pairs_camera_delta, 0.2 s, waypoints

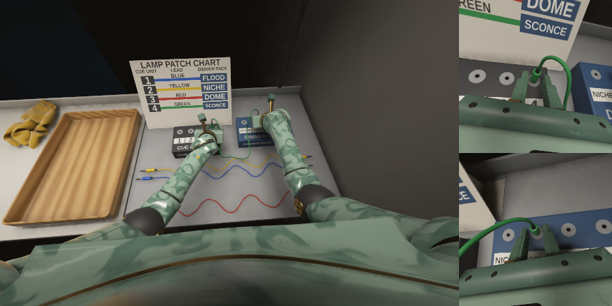R 130 -153 781, -15 -23 96, 98 -16 11, 25. L -77 -109 759, 3 -44 90, 100 3 -1, 25. Base. Head -4 59. Camera 676, 0 -51 -86

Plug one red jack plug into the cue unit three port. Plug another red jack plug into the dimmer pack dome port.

R: position x=+2 y=+6 z=-9 rotation rx=+0.1 ry=+0.0 rz=+0.0 | L: position x=-1 y=+3 z=-12 | base forward=+0 left=+0 turn_left=+0.0
